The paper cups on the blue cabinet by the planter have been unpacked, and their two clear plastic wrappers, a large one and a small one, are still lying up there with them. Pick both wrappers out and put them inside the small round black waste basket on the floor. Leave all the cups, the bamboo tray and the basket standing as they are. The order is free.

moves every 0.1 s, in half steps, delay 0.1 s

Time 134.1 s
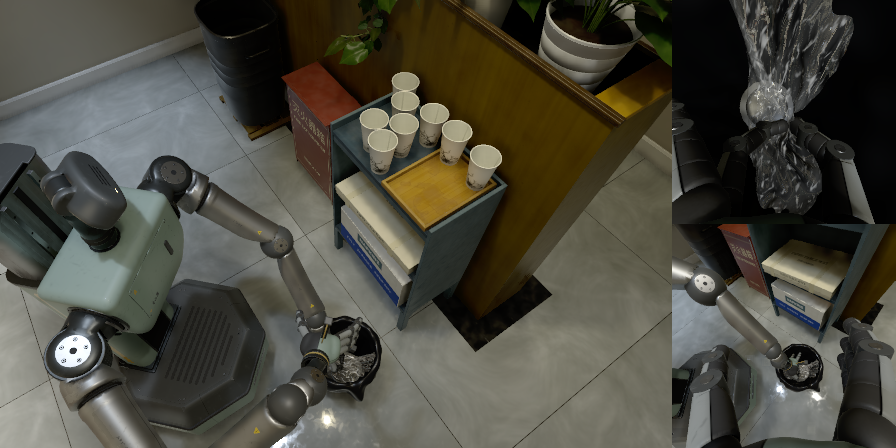C558 R491772349516558580597507476126t500425645i523574647m500574647r477574647e418750254 L498918365531593483473492404000t500514646i523396628m500498642r477396628e451791418

L499498502
hold
Lt500502499i500500499m500497503r500499499
Lt500512499i500507506m500489503r500506505
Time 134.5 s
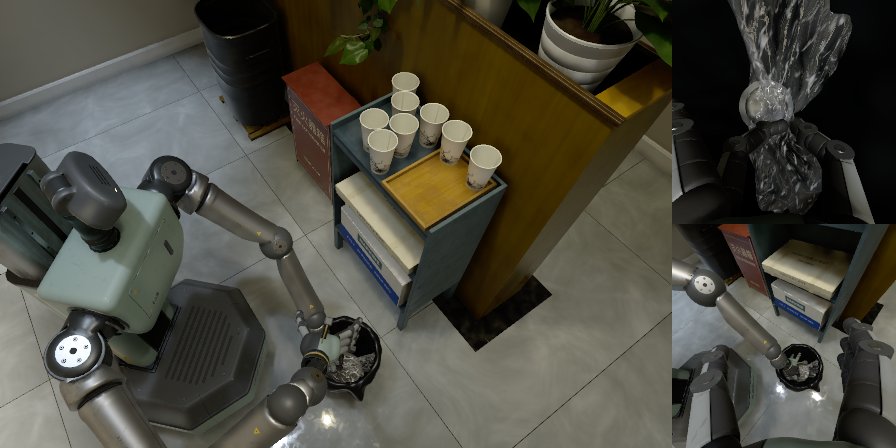C558 R491772349516558580597507476126t500425645i523574647m500574647r477574647e418750254 L498918365531593483473492404000t500514646i523396628m500498642r477396628e450791418

Lt500520503i500512510m500487505r500512510
Lt500521503m500486505r500511509
Lt500522502m500486504
Lt500519499i500501501m500486503r500502501
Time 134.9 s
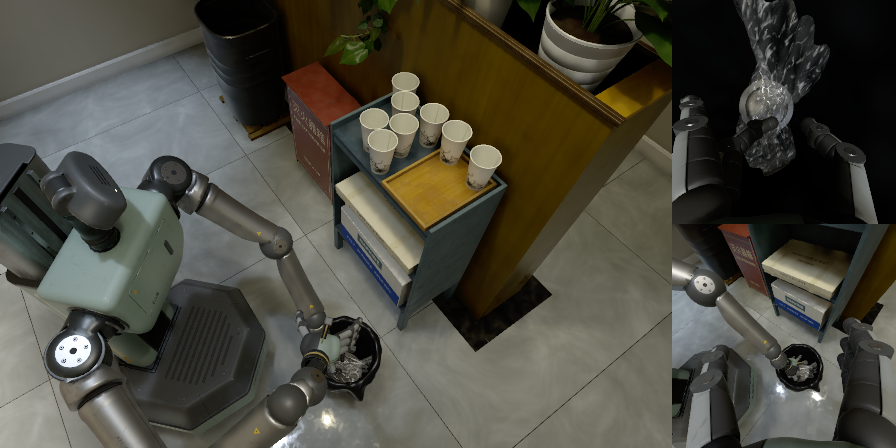C558 R491772349515558580597507476126t500425645i523574647m500574647r477574647e418750254 L498918365531593483473492404030t500532648i523409638m500484647r477408638e450791418

Lt500517498m500488502r500501501
Lt500516497m500488501
Li500501501m500489500r500497498
Li500502501m500490499r500498498
